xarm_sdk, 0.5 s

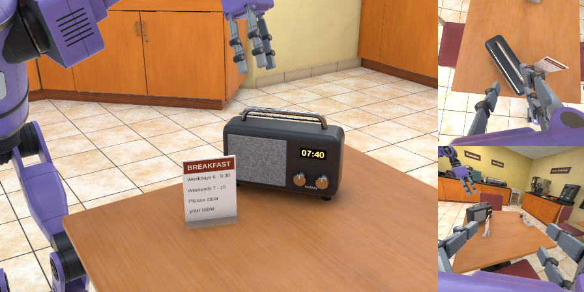R 541 -73 319, 41 90 -15, 91 -42 -2, 128. L 442 532 280, 43 -3 -90, 30 -94 17, 51. Camera 1328 -63 553, -80 44 -41, 49 87 -3
right.set_servo_cartesian([540.7, -72.9, 319.4, -172.0, -81.4, 57.3])
right.set_gripper_position(850)
left.set_servo_cartesian([441.8, 531.9, 279.8, 169.3, -23.2, 22.1])
left.set_gripper_position(339)

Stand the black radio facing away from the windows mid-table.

right.set_servo_cartesian([540.8, -72.9, 319.6, -172.0, -81.5, 57.3])
left.set_servo_cartesian([483.5, 523.9, 270.6, 183.6, -11.8, 27.2])
left.set_gripper_position(240)
